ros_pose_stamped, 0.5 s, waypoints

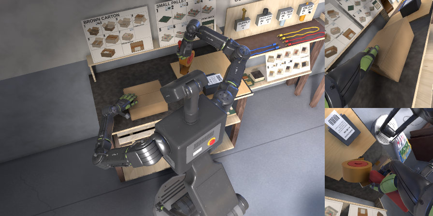R 509 -354 336, 73 3 -68, -64 37 -67, 15, tips 25 26 126, 21 63 126, 5 48 116, -10 34 97, -18 25 82. L 547 43 67, 14 -24 -96, -43 86 -27, 30, tips 56 -104 74, 27 -143 97, 4 -154 102, -18 -145 97, -40 -124 85. Base. Camera -545 515 1481, 53 -35 -77, -61 -79 -6
right_pose: {position: {x: 0.5090, y: -0.3540, z: 0.3359}, orientation: {x: -0.519, y: 0.757, z: -0.213, w: 0.336}}
right_gripper: {position: 0.0145}
right_thumb: {thumb_x: 0.0250, thumb_y: 0.0257, thumb_z: 0.1261}
right_index: {index_x: 0.0205, index_y: 0.0626, index_z: 0.1263}
right_middle: {middle_x: 0.0050, middle_y: 0.0479, middle_z: 0.1163}
right_ring: {ring_x: -0.0095, ring_y: 0.0337, ring_z: 0.0970}
right_little: {little_x: -0.0182, little_y: 0.0248, little_z: 0.0823}
left_pose: {position: {x: 0.5475, y: 0.0431, z: 0.0669}, orientation: {x: -0.229, y: 0.963, z: -0.133, w: 0.039}}
left_gripper: {position: 0.0296}
left_thumb: {thumb_x: 0.0560, thumb_y: -0.1039, thumb_z: 0.0742}
left_index: {index_x: 0.0268, index_y: -0.1433, index_z: 0.0970}
left_middle: {middle_x: 0.0043, middle_y: -0.1535, middle_z: 0.1018}
left_ring: {ring_x: -0.0180, ring_y: -0.1446, ring_z: 0.0970}
left_little: {little_x: -0.0398, little_y: -0.1235, little_z: 0.0847}
base: {forward: 0.0000, left: 0.0000, turn_left: 0.000}

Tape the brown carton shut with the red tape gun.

right_pose: {position: {x: 0.5022, y: -0.3356, z: 0.3398}, orientation: {x: -0.360, y: 0.848, z: -0.186, w: 0.341}}
right_gripper: {position: 0.0001}
right_thumb: {thumb_x: 0.0169, thumb_y: 0.0578, thumb_z: 0.1160}
right_index: {index_x: 0.0203, index_y: 0.0465, index_z: 0.1208}
right_middle: {middle_x: 0.0050, middle_y: 0.0365, middle_z: 0.1071}
right_ring: {ring_x: -0.0088, ring_y: 0.0285, ring_z: 0.0914}
right_little: {little_x: -0.0128, little_y: 0.0223, little_z: 0.0741}
left_pose: {position: {x: 0.5446, y: 0.0452, z: 0.0566}, orientation: {x: -0.231, y: 0.967, z: -0.107, w: 0.027}}
left_gripper: {position: 0.0144}
left_thumb: {thumb_x: 0.0554, thumb_y: -0.1035, thumb_z: 0.0741}
left_index: {index_x: 0.0267, index_y: -0.1407, index_z: 0.0995}
left_middle: {middle_x: 0.0025, middle_y: -0.1385, middle_z: 0.1159}
left_ring: {ring_x: -0.0181, ring_y: -0.1445, ring_z: 0.0971}
